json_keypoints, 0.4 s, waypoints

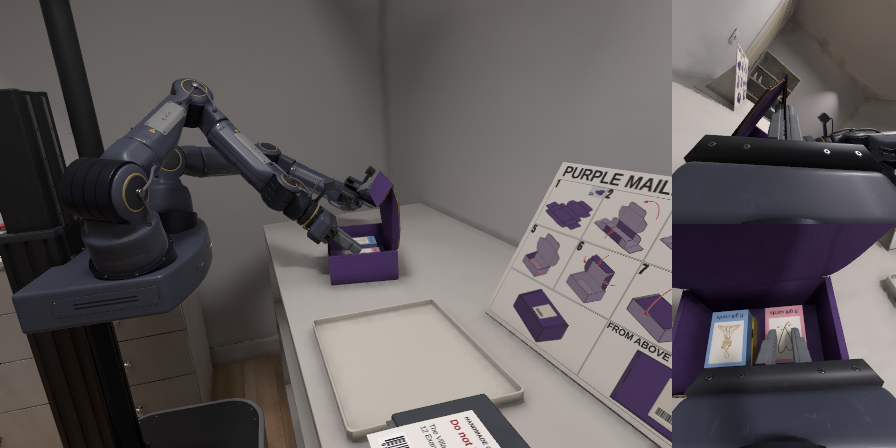R 533 -72 61, 73 -9 -68, -13 -99 0, 20. L 612 55 177, 8 -95 31, -83 11 55, 2. Base. Camera 355 -976 387, 14 95 -28, 98 -17 -8
{"right": {"points": [445.4, -60.7, 142.4, 535.6, -52.1, 61.1, 530.3, -91.8, 61.0]}, "left": {"points": [603.2, 169.1, 140.0, 603.2, 56.6, 183.0, 621.3, 54.2, 171.1]}, "base": [0.0, 0.0, 0.000]}

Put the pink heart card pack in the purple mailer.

{"right": {"points": [446.1, -61.5, 135.7, 534.7, -53.1, 52.7, 529.4, -92.8, 52.7]}, "left": {"points": [564.7, 173.6, 191.3, 589.8, 58.1, 214.2, 595.8, 57.3, 194.7]}, "base": [0.0, 0.1, 0.000]}
